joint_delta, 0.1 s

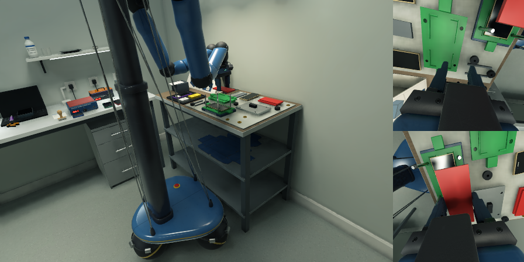R joints -31 9 103 0 -113 -59, 426 -11 932, 0 0 -100, 100 0 0, 57. L joints -8 10 98 0 -109 -81, 488 155 911, -1 0 -100, -100 0 1, 46. Torso joints 756. Base. Camera -430 -992 1296, 49 75 -44, 81 -58 -10

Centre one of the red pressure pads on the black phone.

R465473488503538536488 L552524427496552447500 B500500500
